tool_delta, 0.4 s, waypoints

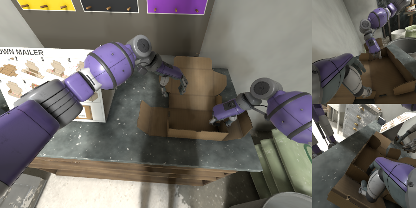R 271 542 277, 13 99 -7, -99 14 7, 0, tips 20 39 104, 19 54 106, 6 44 63, -10 43 55. L 72 440 373, 13 97 -20, -98 10 -14, 48, tips 15 -16 124, 21 -79 125, 4 -78 125, -12 -79 122. Base. Head -2 54. Camera 558, 0 81 58, 100 0 0

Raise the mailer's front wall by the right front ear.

R500500504501499500500t500519489i504482487m500501500r500500500 L477517500503509506472t501486498i500510499m500508499r500507499 B500500500
